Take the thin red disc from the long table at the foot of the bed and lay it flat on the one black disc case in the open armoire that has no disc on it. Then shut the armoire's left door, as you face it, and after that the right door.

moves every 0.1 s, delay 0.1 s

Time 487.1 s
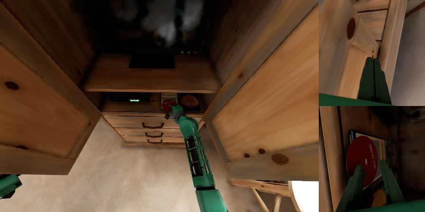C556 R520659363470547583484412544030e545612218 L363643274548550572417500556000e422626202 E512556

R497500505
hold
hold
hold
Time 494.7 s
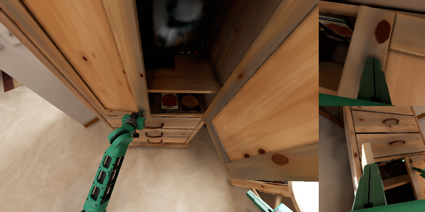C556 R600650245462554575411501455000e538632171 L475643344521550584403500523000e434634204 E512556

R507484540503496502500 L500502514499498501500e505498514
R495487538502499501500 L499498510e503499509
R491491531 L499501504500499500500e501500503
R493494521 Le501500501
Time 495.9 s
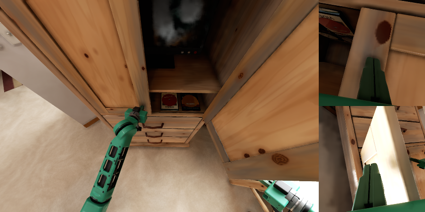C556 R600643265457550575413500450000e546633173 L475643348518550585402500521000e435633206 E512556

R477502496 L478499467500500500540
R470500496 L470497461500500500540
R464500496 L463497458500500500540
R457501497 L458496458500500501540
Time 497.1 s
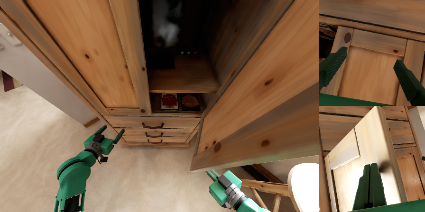C556 R545644271457551575413500451000e531625139 L439640310518550585402500521104e437624163 E512556

R447500530501503500500
R450500534500505501500
R452499539500506501500
R455498543501507500500
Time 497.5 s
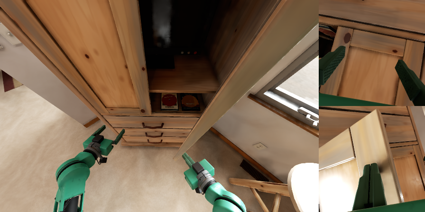C556 R525644284462551577410500456000e548628142 L438640309518550585402500521104e436624163 E512556

R457498545501507500500
R460498549501507501500
R464499551500508501500
R469499553500508500500
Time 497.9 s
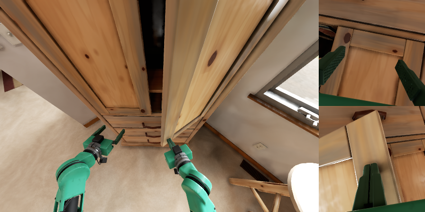C556 R509644303470550581406500466000e551633162 L438640309518550585402500521104e436624163 E512556

R473499555500508500500
R478499558500508500500
R481499559500507500500
R486499556500507500500
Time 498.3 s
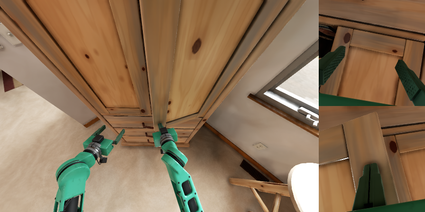C556 R499644326479550584403500476000e544633186 L438640309518550585402500520104e437624163 E512556

R490499552500507500500
R494500544500506500500
R497500535500504500500
R500500526500503500500
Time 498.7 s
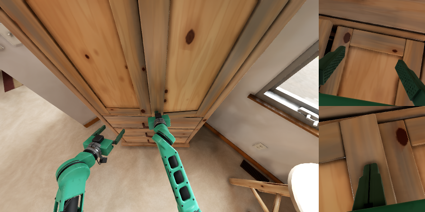C556 R496644344486550585401500484000e538628202 L438640310518550585402500521104e437624163 E512556

R501500518500502500500
R501499510
R501500505500501500500
hold
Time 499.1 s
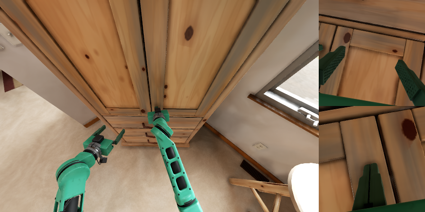C556 R496644349488550586401500486000e536626207 L438640310518550585402500521104e437624163 E512556

R500501501
hold
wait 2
R501499494500500500540
R503498486500500500540
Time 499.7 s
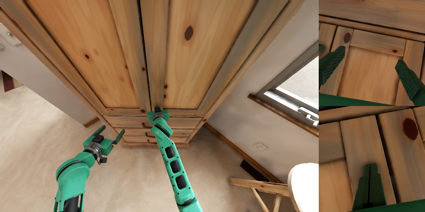C556 R496644349488550586401500486000e536627206 L438640310518550585402500521104e437624163 E512556

R506498475500500500540
R510497466500500500540 L500500499
R514497459500500500540
R518496456500500500540
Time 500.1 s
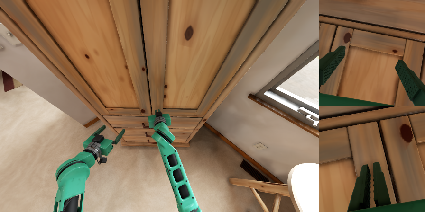C556 R499643338488550586401500486017e540631195 L438640310518550585402500521104e437624163 E512556

R520496455500500500540
R521495456500500500540e516508457
R520497460500500500540e515506460
R518497465500500500540e513503465
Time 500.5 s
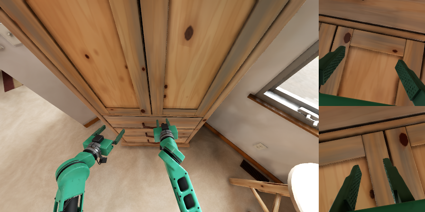C556 R507641320488550586401500486053e547633178 L438640309518550585402500521104e437625163 E512556

R513497474500501500540e510500473
R509498482500501500538e506499482
R504499492e503499491
Re501500497
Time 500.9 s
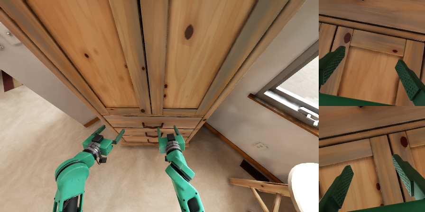C556 R512640310488550586401500486089e550633169 L438640309518550585402500521104e437624163 E512556

R500500500
hold
hold
hold
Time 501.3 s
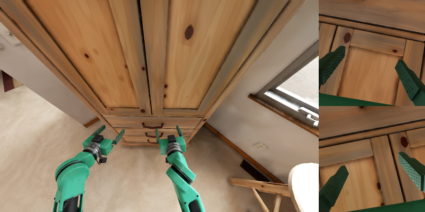C556 R512640309488550586401500486104e550633169 L438640309518550585402500521104e437624163 E512556

hold
hold
hold
hold
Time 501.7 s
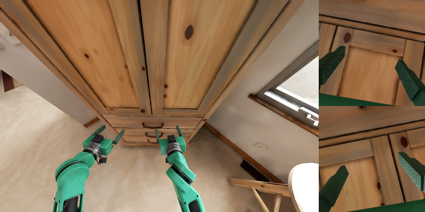C556 R512640309488550586401500486104e550633169 L438640309518550585402500521104e437624163 E512556

hold
hold
hold
hold
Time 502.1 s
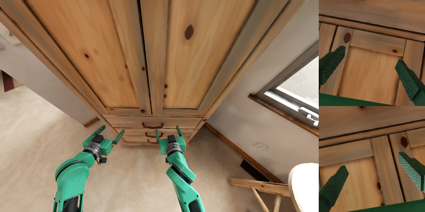C556 R512640309488550586401500486104e550633169 L438640309518550585402500521104e437624163 E512556

done
